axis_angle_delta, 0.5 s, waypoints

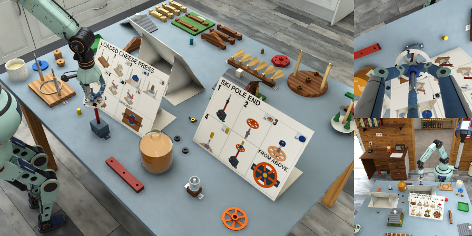R 339 -297 209, 0 0 -100, 60 80 0, 21, tips 0 -18 146, 17 9 146, -16 8 145. Base. Camera 41 -1421 1169, 37 61 -70, 85 -52 0

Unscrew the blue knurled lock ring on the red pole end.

position: 0.0 0.0 0.1; rotation: 0.00 0.00 1.00 62.2; gripper: 0.6; thumb: 0.0 1.3 -0.6; index: -1.6 -1.0 -0.9; middle: 1.8 -0.6 -0.9
base: 0.0 0.0 0.0
